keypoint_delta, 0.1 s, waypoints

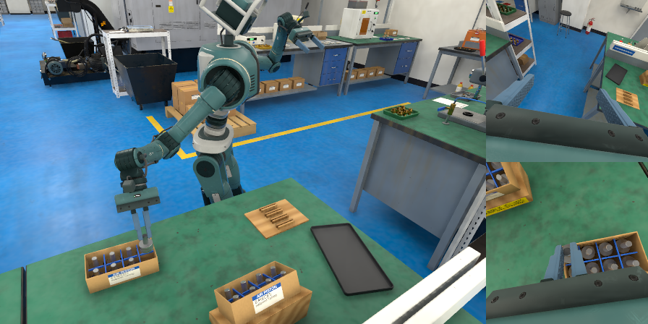R -242 597 609, 26 79 -55, -90 -2 -44, 13. L 339 239 1465, 62 48 -62, -72 4 -69, 110. Base. Camera 726, 2 51 86, 100 -4 0

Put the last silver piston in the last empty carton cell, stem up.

R498504499488500495511500506 L500500500 B500500501
